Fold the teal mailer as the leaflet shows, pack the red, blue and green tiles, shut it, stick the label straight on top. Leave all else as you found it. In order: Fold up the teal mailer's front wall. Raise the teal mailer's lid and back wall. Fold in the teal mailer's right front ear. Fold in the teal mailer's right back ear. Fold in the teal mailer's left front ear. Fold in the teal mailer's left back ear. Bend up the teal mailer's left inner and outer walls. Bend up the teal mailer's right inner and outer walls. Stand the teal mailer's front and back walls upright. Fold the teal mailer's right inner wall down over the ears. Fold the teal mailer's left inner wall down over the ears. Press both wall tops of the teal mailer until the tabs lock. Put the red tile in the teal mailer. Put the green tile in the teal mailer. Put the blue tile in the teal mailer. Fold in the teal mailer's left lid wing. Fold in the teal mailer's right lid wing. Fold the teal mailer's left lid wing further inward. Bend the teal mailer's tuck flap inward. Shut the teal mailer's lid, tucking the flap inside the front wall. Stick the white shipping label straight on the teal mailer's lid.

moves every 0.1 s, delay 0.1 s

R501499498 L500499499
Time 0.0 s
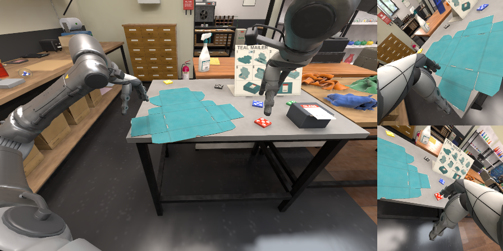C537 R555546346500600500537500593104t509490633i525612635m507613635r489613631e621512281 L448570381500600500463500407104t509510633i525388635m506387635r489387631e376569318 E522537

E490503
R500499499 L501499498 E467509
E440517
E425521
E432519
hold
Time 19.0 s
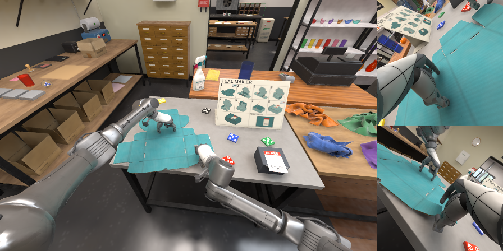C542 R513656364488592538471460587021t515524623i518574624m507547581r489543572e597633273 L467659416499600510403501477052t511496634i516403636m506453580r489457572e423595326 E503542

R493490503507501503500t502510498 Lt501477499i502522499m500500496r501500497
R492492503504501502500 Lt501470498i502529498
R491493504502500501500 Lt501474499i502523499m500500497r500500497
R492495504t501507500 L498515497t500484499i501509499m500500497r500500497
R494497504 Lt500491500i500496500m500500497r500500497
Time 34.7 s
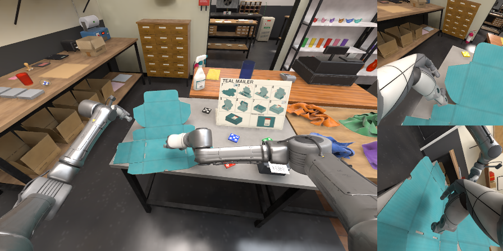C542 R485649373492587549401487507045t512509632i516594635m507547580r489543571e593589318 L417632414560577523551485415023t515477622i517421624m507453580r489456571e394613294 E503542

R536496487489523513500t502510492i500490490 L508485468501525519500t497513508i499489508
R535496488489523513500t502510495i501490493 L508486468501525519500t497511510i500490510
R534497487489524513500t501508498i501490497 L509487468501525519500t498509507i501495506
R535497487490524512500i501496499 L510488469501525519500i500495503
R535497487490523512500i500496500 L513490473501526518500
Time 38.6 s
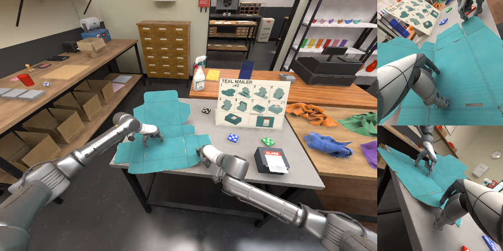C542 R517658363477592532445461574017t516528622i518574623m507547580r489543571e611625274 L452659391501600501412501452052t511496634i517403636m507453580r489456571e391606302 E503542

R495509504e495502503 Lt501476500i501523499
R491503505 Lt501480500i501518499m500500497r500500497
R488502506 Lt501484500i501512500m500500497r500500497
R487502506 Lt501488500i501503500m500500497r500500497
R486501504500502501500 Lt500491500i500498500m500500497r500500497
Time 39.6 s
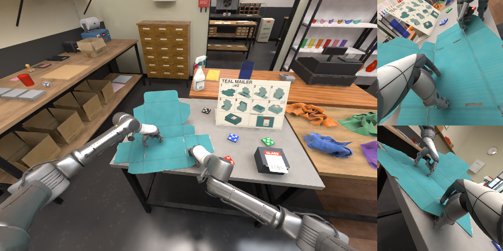C542 R505661365480592533453461579017t516527622i518574623m507547580r489543571e597632275 L452659391501600501412502452047t511496633i516413635m507452572r489455564e391606302 E503542

R477500496501508500500 Lt500497500m500501504r500501503
R476500496500508500500 Li500492500r500501503
R474495498497506499500e471505506 Lm500500502
R472489499495503499500t501505499e475499516 Lm500500502r500500502
R473482505497501499500t502509499e478495521 Lt501496501
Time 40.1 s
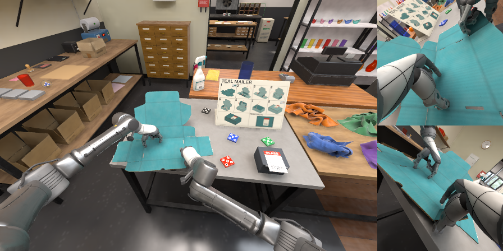C542 R495660363486593533462464585026t514518623i518574623m507547580r489543571e582638273 L451659391502600502412502453048t511498633i518415635m507453576r489456568e391606302 E503542

R475476510t503515498
R477476516t503519497e481490526 Lm500500501r500500501
R478479520t504523496e487483534
R482483524t504524496e490481534 Lt501489501i501497501
R490488525t503518496e491485526 Lt501487501i501503501m500500497r500499497
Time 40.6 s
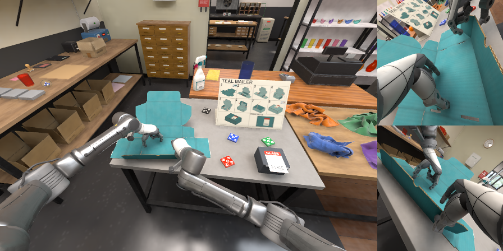C542 R484651368486594532462466586020t515525623i518574623m507547580r489543571e574634284 L451659391501600502412502453053t510499633i515408635m507453578r489456569e391606302 E503542

R499496508t503514496e498496508 Lt501489501i502503501r500500497
R507504487e507506489 Lt501491501i502503500m500500497r500500497
R514512477e510514474 Lt501489501i503506500m500500497r500500497
R517517477t501503499e511515471 Lt500489500i502506500m500500497
R512513486t500499501 Lt501491500i502503500m500500497r500499497
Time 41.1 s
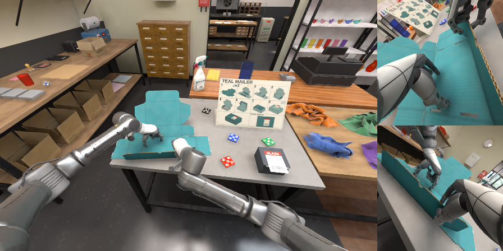C542 R486651367486594532462466586006t518539619i518574623m507547580r489543571e575633285 L451659391501600502412501453051t511497634i515407635m507453575r489456566e392605302 E503542

R506506495t499496502 Lt500493500i501501500m500499498
Rt499494502 Lt500494501i501500501m500499500r500499500
Rt499493502 Li501500501m500500502r500500502
Rt499494502 Lt500495501i501499501m500500503r500501503
Rt499495501 Lt500496501m500501503r500501503
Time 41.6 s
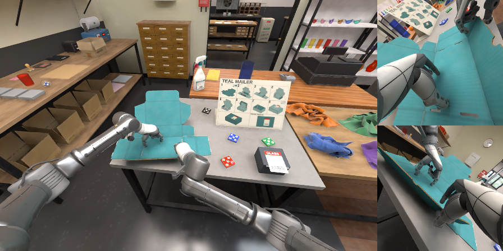C542 R489655363486594532462465586011t517533621i518574623m507547580r489543571e577636279 L451659391501600502412502453051t511497633i515407636m507452572r489455564e392605302 E503542

Rt499496501 Li501498500m500500503r500501503
R502500500 Li501497500
Rt500499500 Lm500500502r500500502
hold
Lm500500501
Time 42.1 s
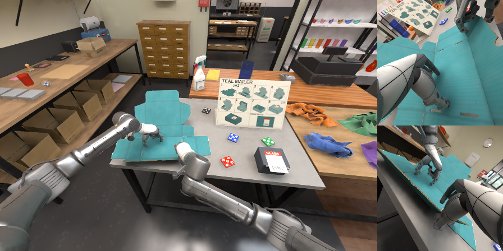C542 R489654363486594532462465586017t516527622i518574623m507547580r489543571e578636279 L451659391501600502412502453051t511497634i515408636m507453577r489456569e392605302 E503542

Li501498500
R507500501499497499500t500497500i500503500 Li501497500
R521499502496491498500t499494500i499507500 Lt500497500i501496500m500500501r500500501
R530497504495488498500t499491501i499509501 Lt500499500i501495500m500500502r500501502
R528497506496489499500t498489505i499511505 Li501494500m500500503r500501502
R519496512496492499500t497486508i499511508 Li502493500m500500502
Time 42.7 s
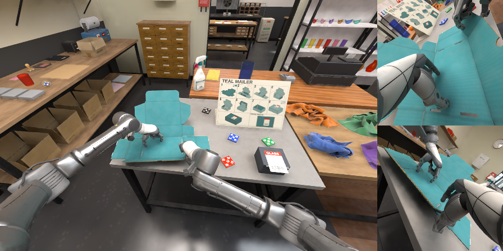C542 R497654364485595526452470582028t515520623i517582624m507547580r489543571e587632283 L451659391501600502412502453051t511497633i515407635m507453579r489457570e392605302 E503542

R508493521496496498500t497489510i500510510 Li502492500r500500501
R499489528495499497500t498491506i501505506 Li502491500
R491486530493500495500t498492503i500505503e487473541 Li502491500
R484486529490500493500t500498501i500503501 Li502492499
R476489525488500492500 Lt500498501
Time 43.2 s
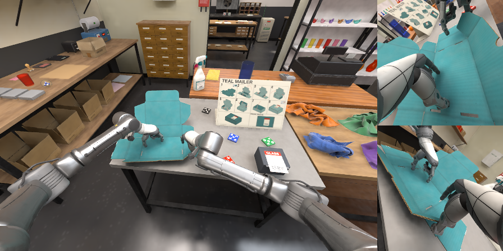C542 R499649376490598516446481582052t511503634i516595635m507547580r489543571e591620296 L451659391501600502412501453055t511498633i517400636m507453580r489457571e391605302 E503542

R469493518488501492500t500502499
R465495511491502494500t500502499 Li500499500
R465499504495503497500 Lt501496501i500499500
R467505496498504499500 Li500501500
R470510490500504499500t500502500 Li499502501
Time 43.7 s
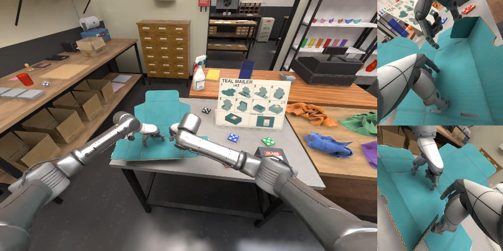C542 R483647381500600499447500585051t511505633i516597635m507547580r489543571e572609312 L452659391500600501412500453057t511498634i517397635m507453580r489457571e392605302 E503542

R475515485501504500500 Lt500492501i499509501m500500499r500500499
R482515485501504500500 Lt501487500i500515501m500500496r500500497
R492509491 Lt501480500i500521500
R502499501500499500500t500501501 Lt501476499i501524500m500500496r500500497
R515489512500497500500 Lt501481500i501518500m500500497r500500497
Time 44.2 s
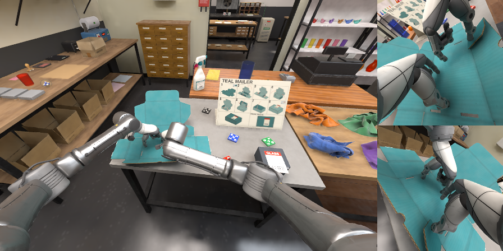C542 R474653376500600500452500588050t511506633i516597635m507547580r489543571e562614310 L452659391500600502412501453053t511497634i516404635m507453577r489457569e392605302 E503542

R526484517500496501500e523486510 Lt501486501i501509501m500500497r500500497
R536486514501495501500 Lt500491501i501503501m500500497r500500497
R544489507503495502500t500499500 Lt500493501i500500501m500500497r500499497
R550494499507497504500 Lt500495500i500497500m500500497
R550498500506502505500 Li500496500m500499499r500498499
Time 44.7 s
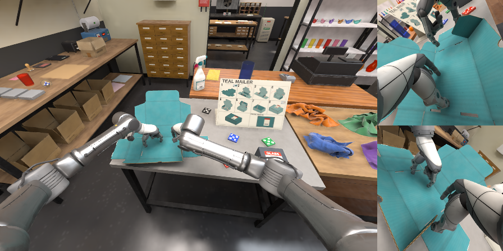C542 R490646382498600504445496584049t511506634i516597635m507547580r489543571e575610311 L452659391501600502412502453049t511497634i516410636m507453572r489456564e392605302 E503542

R544504511500511503500t500499500 Lt500496500i500495499m500500501r500499501
R538508524493518501500 Lt500497501i500494500m500500503r500500502
R536511533490522499500 Lm500501504r500501503
R532510538489521498500 Lt500498501i501493500m500500504r500501503
R523509540490516498500 Lm500500503r500501503
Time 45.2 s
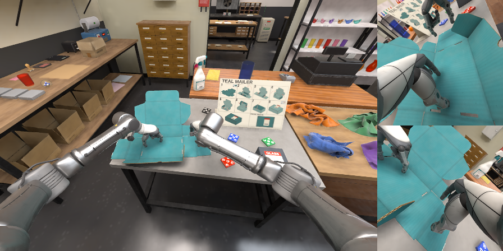C542 R510649389495600500465498594050t511506634i516597635m507547580r489543571e586612307 L451659391501600502412502453050t511497634i516410636m507453574r489455565e391605302 E503542

R511509543490510499500e471474528 Lm500500502
R502510547490504498500 Lm500500502r500500502
R495508543491501498500
R489505528495500499500
R485504513498500500500 Li500492500m500500501r500500501
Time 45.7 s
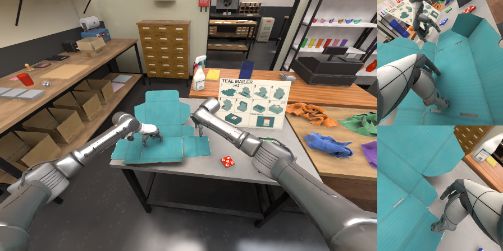C542 R515654412497598480480519596050t511506634i516597635m507547580r489543571e569598320 L451659391501600502412502453050t511497634i516410635m507453578r489456569e391605301 E503542

R482504502
R485501493501498499500
R494495482502494499500
R501488474503491498500 Lt500499500
R498483470504488498500
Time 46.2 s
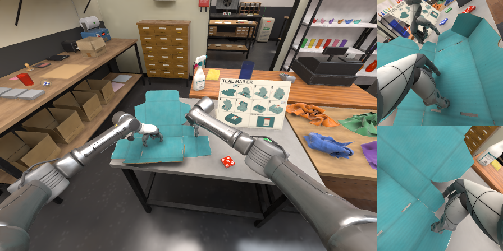C542 R509653409499598481475518595050t511506634i516597635m507547580r489543571e564596321 L452659391501600502412502453050t511497634i516409636m507453579r489456570e392605302 E503542

R490482471504485498500
R480485474503484498500
R471489479502487499500e498498502
R465494486502492500500
R464499494502496501500
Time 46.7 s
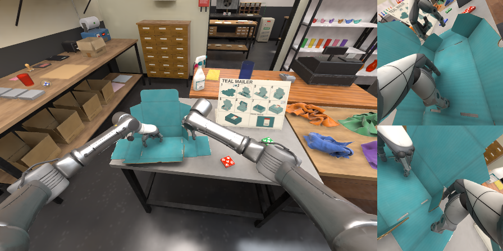C542 R500646397506599489455512588050t511506634i515596635m507547580r489543571e573601318 L451659391501600502412502453050t511497633i516410636m507453579r489456570e391605302 E503542

R464506501502498501500
R467512507503499501500i502500500
R472517512503500502500
R481516513i501501500
R491509508502500501500
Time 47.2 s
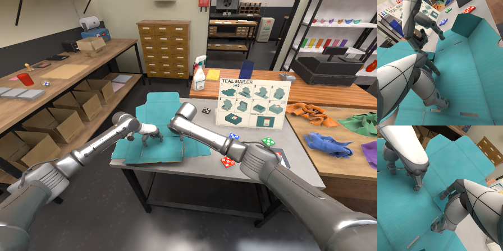C542 R484651399504600493453508588049t511506634i517595635m507547580r489543571e559600319 L452659391501600502412502453050t511497633i516410636m507453579r489456570e392605302 E503542

R500499503496500497500i500502500
R505487501484500491500
R507477500477500488500i499502500
R510470496478500489500
R518469493486500493500 L500508496
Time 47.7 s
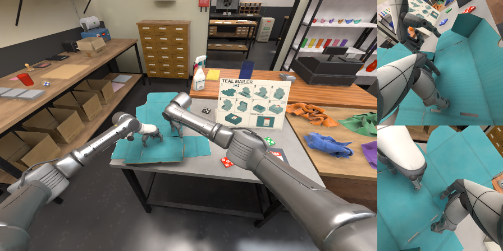C542 R485646399515595472455532583050t511506634i517597636m507547580r489543571e547589324 L452659391501600502412502453050t511497633i516409636m507453579r489456570e392605301 E503542

R526471492498500499500 L501493496
R530473491508500504500i500499500 L502476496
R528470490515500508500e563519494 L502457497i500498500m500500502r500500502
R521472490515500508500 L501450497t500501500
R511484493509500505500 L500454497
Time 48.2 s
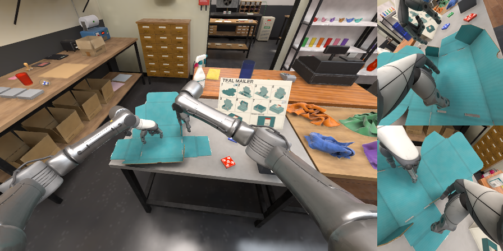C542 R495632395514596476454528584050t511506634i516597636m507547580r489543571e563588324 L452651388502600501412502453052t511496634i516402635m507453579r489456570e388602299 E503542

L500466499
L499484501
hold
hold
hold
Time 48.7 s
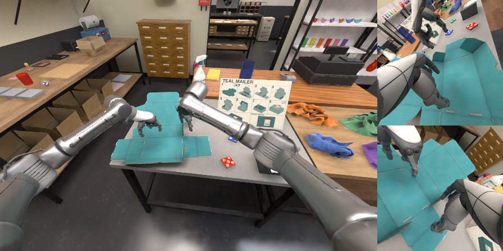C542 R498629394509598483453519586050t511506634i516597636m507547580r489543571e570591322 L452637389502600501412503453053t511497634i516401636m507453580r489456572e386597302 E503542

hold
R501499498
R501499497
hold
hold
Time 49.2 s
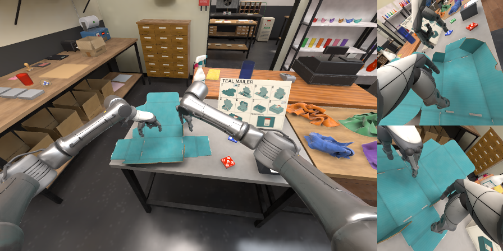C542 R498629394509598483453519586050t511506634i516597636m507547580r489543571e570591323 L452637389502600501412503453053t511497634i516401636m507453580r489456572e386597302 E503542

R490505494503490503500 L492498485503493498500t500499500
R479512489505480506500 L483497470506485495500i500501500
R471515485506474507500 L474496458508480492500t500491500i500508500m500500498r500500498
R470515485507473507500 L471496453509478491500t500499500i500501500m500500499r500501500
R472517486507473507500 L471497452509477491500t500495500i500504500e479527425
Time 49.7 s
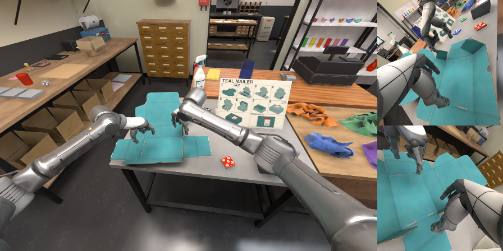C542 R488633390506600492430510570050t511506634i516597636m507547580r489543571e571594321 L444636377509599511425514436047t512492634i516406636m507453580r489456571e376601287 E503542

R476519489507475507500 L473497454508477492500t499503500i500497500m500500501r500500501e491531424
R484524493505482506500 L477499459508479492500
R491530495503490504500 L481501465507482493500
R496536497501496502500 L486507476505488496500
R498538498 L491513486502494499500
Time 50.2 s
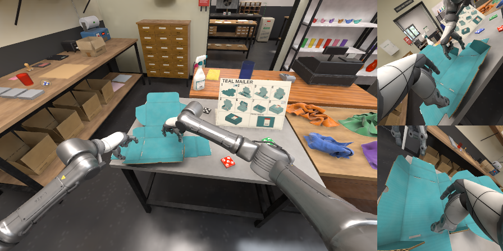C542 R478646387498600501411498545050t511506634i516597636m507547580r489543571e568600319 L432635358516594529455533417050t511494634i516403636m507453580r489456572e372616250 E503542

R501535499 L496523493
R501527499 L500528497500499500500
R502520499 L501519498
R501516499 L501506498
R502516498
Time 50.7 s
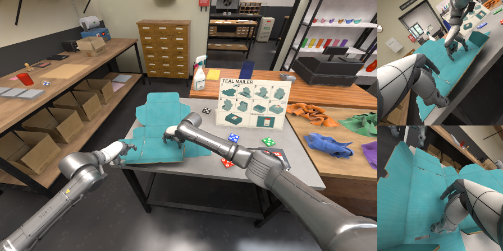C542 R478660388498600501410498544051t511504634i516597636m507547580r489543571e564605316 L430645356515594531458534416050t511495634i516403636m507453580r489456572e377622241 E503542

L501501501
hold
Rt500503501
hold
Rt501504501
L501499501
L501499502
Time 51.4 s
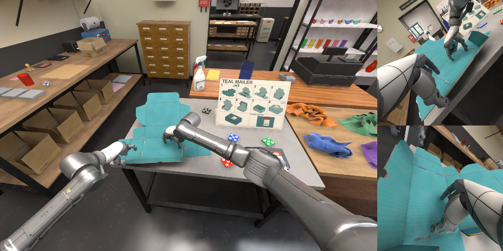C542 R477660389500600501410499544052t511503634i516596635m507547580r489543571e563604317 L430645356515594531458534416050t511495634i516403636m507453580r489456572e377622242 E503542

Rt501505501i500501500
hold
hold
Rt501506500 L500513502
L499525504
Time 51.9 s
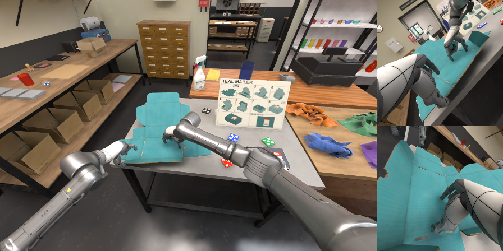C542 R477660389500600501410499544052t511504634i516597635m507547580r489543571e563604317 L430646357515594531458534416050t511495634i516403636m507453580r489456572e377622242 E503542

L499524509
Rt501506501 L499512513
L499498520498500501500
Rt501506501i500499500 L500489526494500503500
Rt501507501 L505484530490500505500
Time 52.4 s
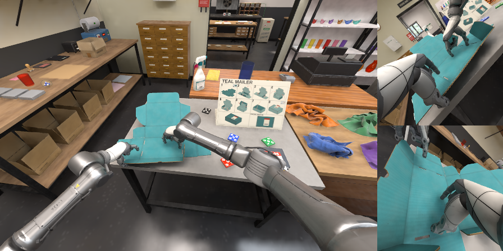C542 R478660389500600501410499544052t511504633i516597635m507547580r489543571e563604317 L429653362515594530458533416050t511495634i516403636m507453580r489456572e379623246 E503542

L512484530487500507500
L522487527485500508500
Rt501508501 L528491522484500509500t500498500
L533495515488499507500t500497500
L534498509493497504500
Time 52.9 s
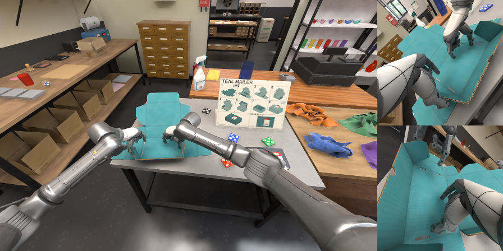C542 R478660388500600501410499544052t511504633i516597635m507547580r489543571e563604317 L438647376502600504456505411052t511496634i516403636m507453580r489456572e381616275 E503542

Rt501509502i500499501 L533503502497496501500
L532508497499496500500
L528515491500496500500t500498500
Rt501506500i500498500 L523518489500496500500
Rt501515500i501486500m500500498r500500498 L513513492t500498500
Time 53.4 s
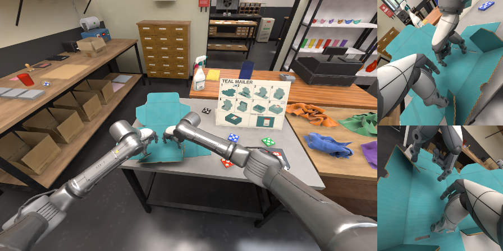C542 R477660388500600501410500544051t511504635i516597636m507547580r489543571e562604317 L452650375500600500461500408050t511495634i516403636m507453580r489456572e392621284 E503542

Rt502529497i502471497m500500496r500500497 L503503498
Rt503539495i503462495r500500497 L491492506500502500500
Rt502534496i502471496m500500497r500500497 L480484512500504500500t500501500
Rt501523498i500497500m500500497r500500497 L470483511500505500500
Rt499494500i498533503m500500502r500500504 L462488506501505499500
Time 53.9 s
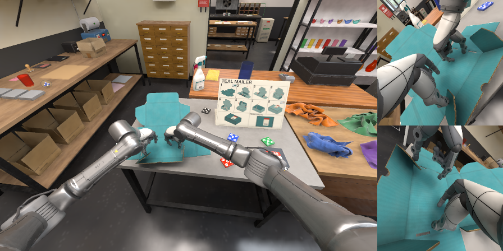C542 R478660388501600500411501545028t512511634i519564632m507547576r489543567e562604318 L449648376500600500460500409049t511493634i516403636m507453580r489456572e391621284 E503542

Rt499492500 L454493498506503497500t500501500
Rt499492500i498530501m500500502 L451496492510501495500t500501500
Ri498529500m500500503 L456500497507496495500
Ri499526499 L463503508500490497500
Ri500512499 L466508522493484500500
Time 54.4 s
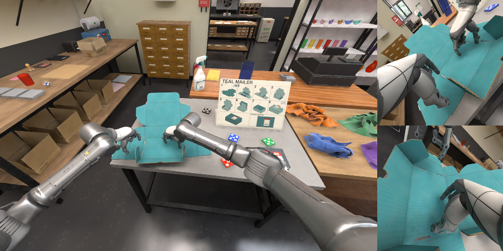C542 R478660389499600501410499544051t511504633i516595635m507547578r489543572e563604317 L430645375505599510458511410050t511494634i516403636m507453580r489456572e378615272 E503542

Ri501496501 L466509531490479501500
Ri500490502 L468509535488479501500
Rt500500501i500491501 L473509536488482501500
Ri500490501 L482509543487489502500
Rt500501501i500491501 L492509550485496502500
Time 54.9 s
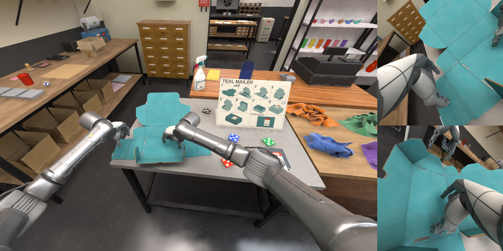C542 R477660388500600501410500544056t511503633i516602635m507547580r489543572e563604317 L411651391506599492491492401050t511494634i516403636m507453580r489456572e382612284 E503542

Rt500501501i500492501 L501507546486499501500
Rt500502501i500492501 L506506536489500501500
Ri501492501 L512504521
Rt501503501 L517503509
L517503498
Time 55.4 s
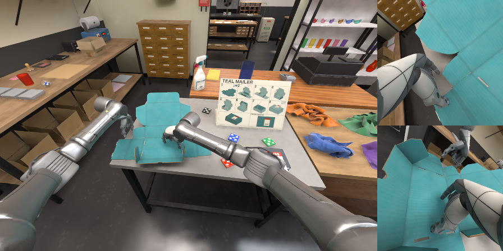C542 R477660388500600501410500544053t511503634i516598635m507547580r489543572e563604316 L412655408506596473492474404050t511494634i516403636m507453580r489456572e397601309 E503542

Rt501504500i501493500 L513500491501501501500
L508493482502506502500
Rt501504500 L504485476503512502500
Ri501493500 L506480474504514502500
Rt501505501 L514480475504514502500
